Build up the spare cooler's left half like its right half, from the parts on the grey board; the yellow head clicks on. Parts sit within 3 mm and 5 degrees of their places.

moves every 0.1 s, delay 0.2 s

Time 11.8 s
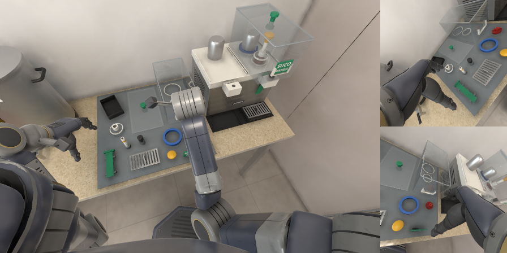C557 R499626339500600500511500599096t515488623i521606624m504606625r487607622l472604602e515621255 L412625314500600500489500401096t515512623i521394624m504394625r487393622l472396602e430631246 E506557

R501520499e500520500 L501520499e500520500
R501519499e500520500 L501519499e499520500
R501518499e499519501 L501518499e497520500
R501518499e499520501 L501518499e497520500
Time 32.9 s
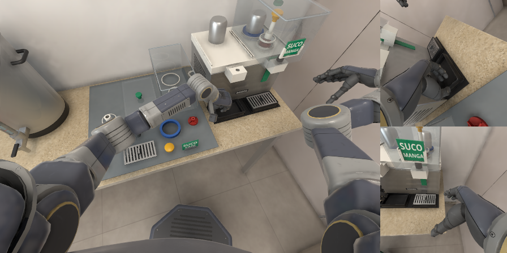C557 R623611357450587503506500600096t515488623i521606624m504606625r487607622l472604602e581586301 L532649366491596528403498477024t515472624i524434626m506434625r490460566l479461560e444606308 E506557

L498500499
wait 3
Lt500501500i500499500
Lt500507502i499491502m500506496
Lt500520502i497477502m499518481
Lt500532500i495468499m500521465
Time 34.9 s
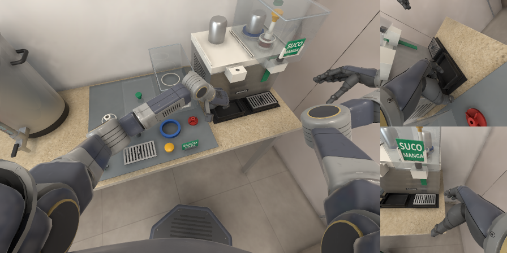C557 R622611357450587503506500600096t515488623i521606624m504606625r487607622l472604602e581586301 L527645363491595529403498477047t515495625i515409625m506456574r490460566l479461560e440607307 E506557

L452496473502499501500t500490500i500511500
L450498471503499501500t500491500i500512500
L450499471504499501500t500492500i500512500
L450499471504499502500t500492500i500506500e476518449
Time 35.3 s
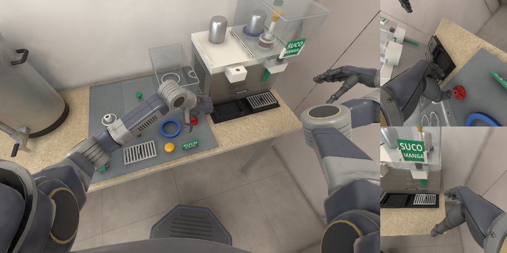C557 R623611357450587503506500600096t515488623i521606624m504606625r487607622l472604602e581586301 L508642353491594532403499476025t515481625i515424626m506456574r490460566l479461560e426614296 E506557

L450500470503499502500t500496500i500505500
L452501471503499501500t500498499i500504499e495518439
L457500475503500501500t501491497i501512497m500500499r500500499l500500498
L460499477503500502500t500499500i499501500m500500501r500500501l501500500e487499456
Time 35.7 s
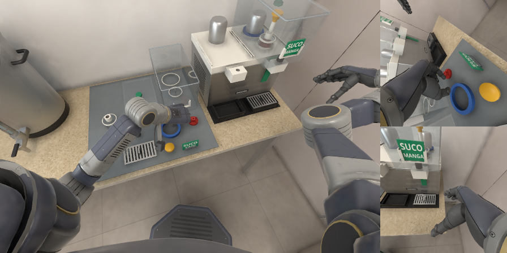C557 R623611358450587503506500600096t515488623i521606624m504606625r487607622l472604602e582586301 L486642341490592538403500474013t515473625i515433626m506456574r490460566l479461560e415623272 E506557

L458500476503499502500i499497501m500500501r500500501e462480461
L453502473504499501500l500500501e443462458
L453505472503499501500e442450457
L457506474502499501500e449441462
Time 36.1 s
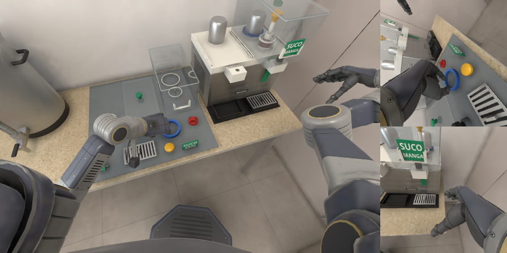C557 R623611358450587503506500600096t515488623i521606624m504606625r487607622l472604602e581586301 L468641332488589544404500473010t515471624i515436625m506456574r490460566l479461560e408623250 E506557

L465507479502499500500e456435475
L473508484502500500500e464437489
L481508489501500501500e478455498
L490507494e490478501
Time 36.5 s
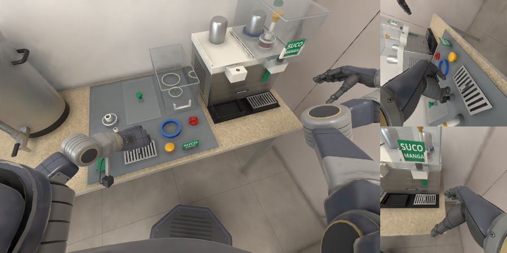C557 R623611358450587503506500600096t515488623i521606624m504606625r487607622l472604602e582586302 L451644322487587547404501472011t515472625i515435626m506456575r490460566l478461560e385598234 E506557

L496505497e497493501
L499502499e499500501
Le500502501
hold
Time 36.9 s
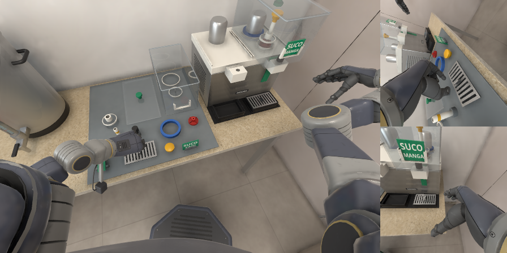C557 R623611358450587503506500600096t515488623i521606624m504606625r487607622l472604602e582586301 L447647320486587548404500472011t515472625i515435626m506456575r490460566l478461560e379585233 E506557

hold
R500499499
hold
L501499499
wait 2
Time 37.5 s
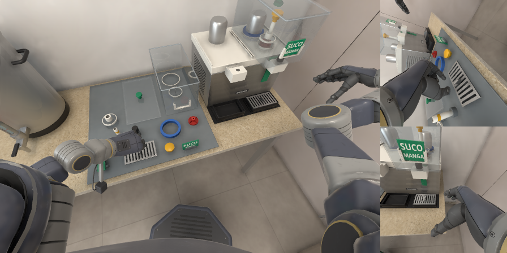C557 R623611358450587503506500600096t515488623i521606624m504606625r487607622l472604602e582586301 L447647320486587548404500472011t515472625i515435626m506456575r490460566l478461560e379585233 E506557

L500500500
L500503500e498499503
L500506499501499500500e498497504
L499511499e497497506
L499514499e497498508
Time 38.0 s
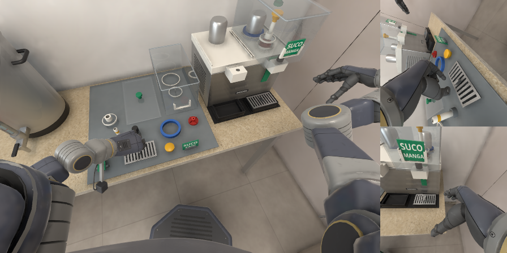C557 R623611358450587503506500600096t515488623i521606624m504606625r487607622l472604602e582586301 L447647320486587548404500472011t515472625i515435626m506456575r490460566l478461560e379586234 E506557

L500515499e498499509
L500515499e498499509
L500512499e497499507
L500507499e498499506
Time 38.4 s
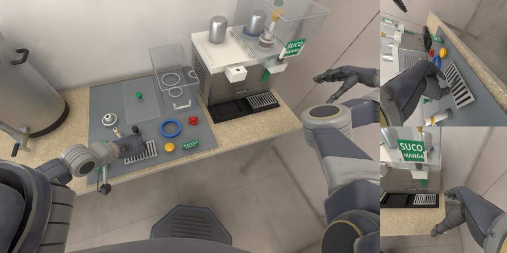C557 R623611358450587503506500600096t515488623i521606624m504606625r487607622l472604602e582586301 L447653320486586548404500471011t515472625i515435626m506456575r490460566l478461560e378585236 E506557

hold
hold
L499500499
Lt500494500i501506500
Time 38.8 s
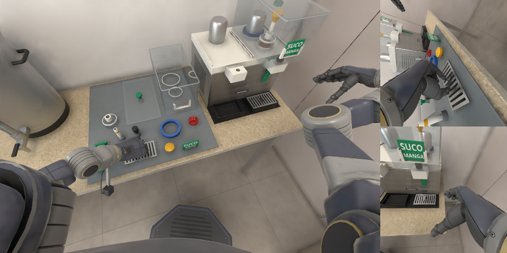C557 R623611358450587503506500600096t515488623i521606624m504606625r487607622l472604602e582586301 L447657320486586548404500471011t515472625i515435626m506456575r490460566l478461560e378584239 E506557

hold
Lt500494500i501506500
Lt500495500i500506500
Lt500495500i500506500
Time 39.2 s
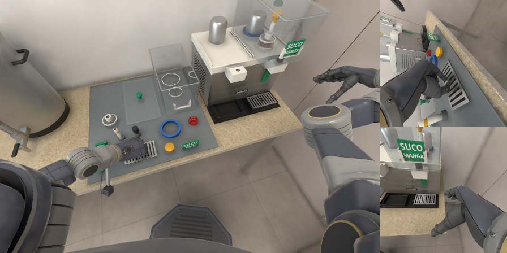C557 R623611358450587503506500600096t515488623i521606624m504606625r487607622l472604602e582586301 L447657320486586548404500471003t515467625i516440626m506456575r490460566l478461560e378584239 E506557

Lt500495500i501506500
Lt500495500i501503500
Lt500494498i501507497m500500499r500500499l500500499
Lt501489495i502513494m500500497r500500497l501500498
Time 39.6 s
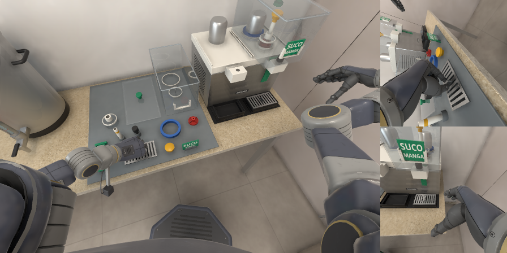C557 R623611358450587503506500600096t515488623i521606624m504606625r487607622l472604602e582586301 L447657320486586548404500471000t515463625i516444627m506456575r490460566l478461560e378584239 E506557

Lt502483493i503517493l501500497
Li503515493m500500497r500500497
Lt502482494i503516494m500500497r500500497l501499497
Lm500500497r500500497
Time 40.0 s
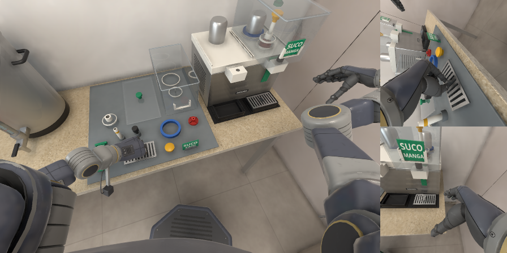C557 R623611358450587503506500600096t515488623i521606624m504606625r487607622l472604602e582586301 L447657320486586548404500471000t515462624i518447626m506456572r490460564l479461557e378584238 E506557

Lt501483494i500517493m500500497r500500497l500500498
Li497518492m500500497r500500497l500500498
L500498500
L501494500t505483494i503517493m500500497r500499497l500499498
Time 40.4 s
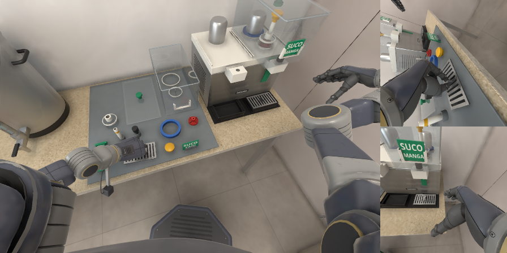C557 R623611358450587503506500600096t515488623i521606624m504606625r487607622l472604602e582586301 L447657320486586548404500471000t515461624i518446626m506456568r490460560l479461555e378584239 E506557

L505487502
L511480505m500500497l500499498
L519473509499499500500m500499498r499499499
L528469513
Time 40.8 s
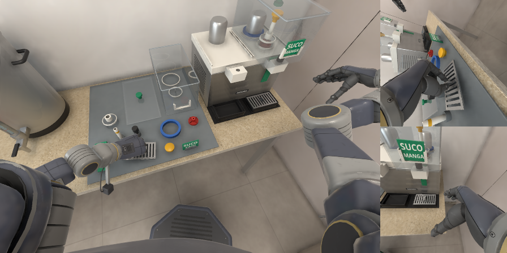C557 R623611358450587503506500600096t515488623i521606624m504606625r487607622l472604602e582586301 L449653321486586548404500471000t514461624i519447626m506456565r491459557l479460552e378584239 E506557

L536469515499499501500
L542472516499499501500t505483494r500498499l500499500
L547478517499499501500
L550484516499499501500
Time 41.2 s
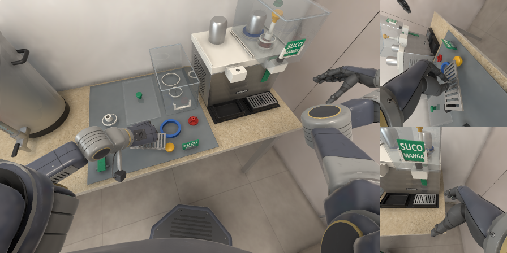C557 R623611358450587503506500600096t515488623i521606624m504606625r487607622l472604602e582586301 L462640327484587546405499470000t514461624i520447626m506455563r490458556l478459551e381593249 E506557

L552491515499499501500t506483494
L553497515499500501500
L554502515499500501500e545509553
L553505516499499501500e546503548
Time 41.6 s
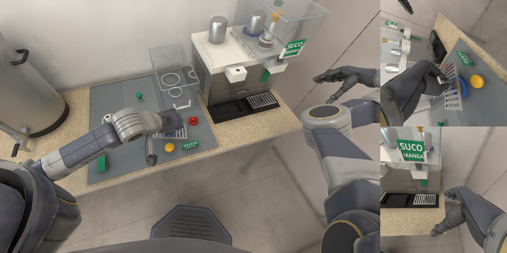C557 R623611358450587503506500600096t515488623i521606624m504606625r487607622l472604602e582586301 L484635334482588544405497469000t515461624i520446626m506455563r490457556l478458551e396607275 E506557

L552507518t507483493i500518492e546499541
L551509520499500500500e546495536
L550509523499500500500e546491532
L549508526499500500500t507483494i503516494e546488529
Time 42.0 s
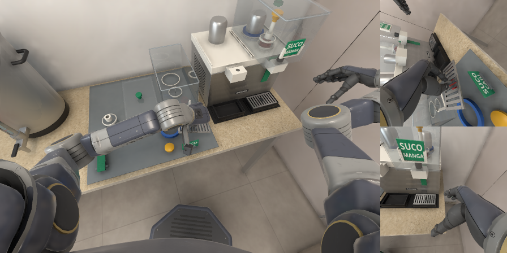C557 R623611358450587503506500600096t515488623i521606624m504606625r487607622l472604602e581586301 L507637342480589541406494467000t515461624i517446626m506455563r490457556l478458551e416609296 E506557

L547506529500500500500e545484526
L545504532500500500500t503483493i502517493
L542502535500500500500
L537501536500500500500
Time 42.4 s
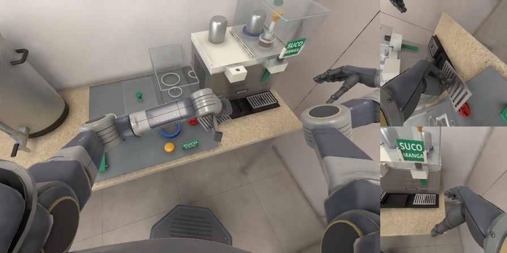C557 R623611357450587503506500600096t515488623i521606624m504606625r487607622l472604602e581586301 L529641353478590538406492466000t519461624i519445627m506455563r490457556l478458551e437604309 E506557

L530501534500500500500t501484494
L521502530500500499500
L512503523
L504503515
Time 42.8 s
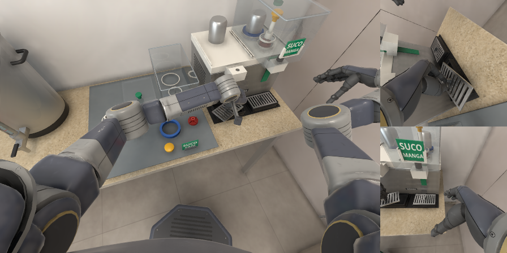C557 R622611357450587503506500600096t515488623i521606624m504606625r487607622l472604602e581586301 L544643367476590536407490465000t519461624i516446626m506455563r490457556l478458551e456595314 E506557

L499502509
Lt500484494
hold
hold
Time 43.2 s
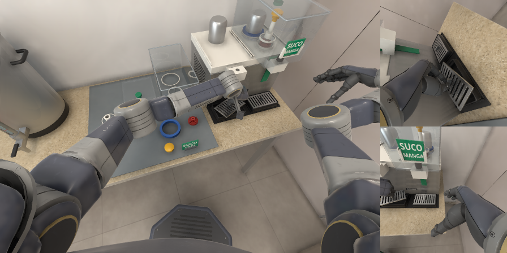C557 R622611357450587503506500600096t515488623i521606624m504606625r487607622l472604602e581586301 L546645373477590536407490465000t519461624i516446626m506455563r490457556l478458551e462593314 E506557

hold
hold
L498498499t499484494i503518493
hold
hold
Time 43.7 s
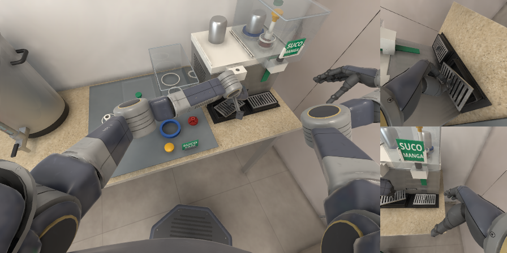C557 R622611357450587503506500600096t515488623i521606624m504606625r487607622l472604602e581586301 L546645373478590537407491466000t519461624i516446626m506455563r490457556l478458551e462593314 E506557

hold
L499499499499504500500
L499500499498508500500
L498500500497513499500
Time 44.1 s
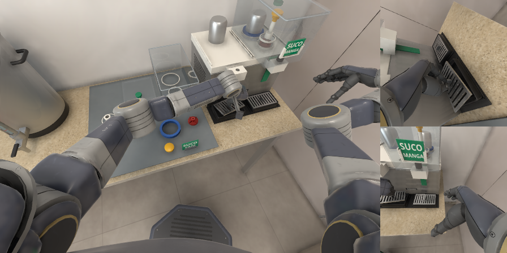C557 R622611357450587503506500600096t515488623i521606624m504606625r487607622l472604602e581586301 L546645373478590537406491466000t517461624i516445626m506455563r490457556l478458551e462593314 E506557

L497501499497516498500
L497502500497516498500
L497503501497514498500
L497505502497508499500e502497500
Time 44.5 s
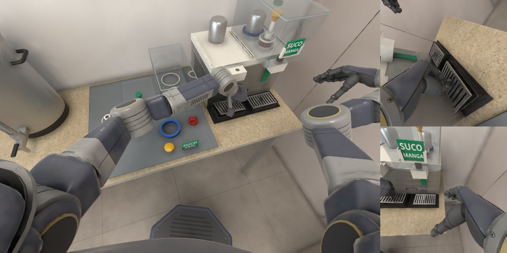C557 R622611358450587503506500600096t515488623i521606624m504606625r487607622l472604602e581586301 L546646373486592537401491486000t517461624i516445626m506455563r490457556l478458551e460594315 E506557

L497506501498503499500t499485494i503519492e504497502
L499506500
L500505501500499500500
L503503501501499501500
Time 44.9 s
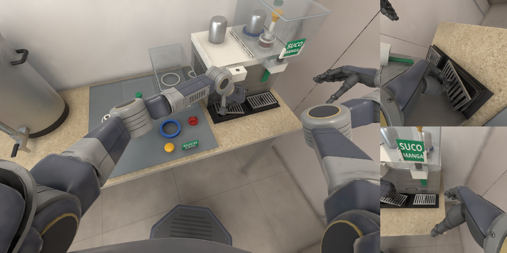C557 R622611357450587503506500600096t515488623i521606624m504606625r487607622l472604602e581586301 L546649374491593537400492497000t517462624i523447626m506455563r490457556l478458551e460594314 E506557

L503503502503499502500t500482494
L502504501505500502500
L501505500506501502500t502480493
L499506499505501499500
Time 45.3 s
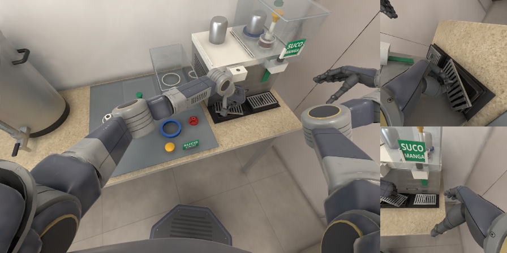C557 R623611358450587503506500600096t515488623i521606624m504606625r487607622l472604602e582586302 L548650375490591540400492495000t517465625i526451625m506455563r490457556l478458551e462594315 E506557

L498507498504501497500t504478493
L497508498503501496500
L497508498501502497500t506477492
L497508498500502498500
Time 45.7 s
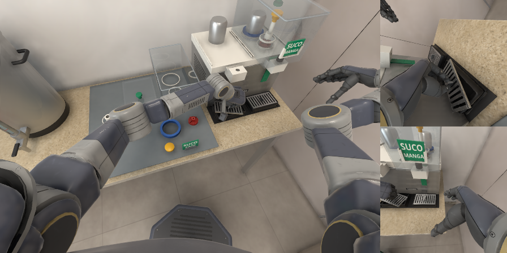C557 R623611358450587503506500600096t515488623i521606624m504606625r487607622l472604602e582586302 L548650375493588546400495495000t516467626i525453624m506455563r490457556l478458551e459596314 E506557

hold
L498506498t507476492
hold
hold
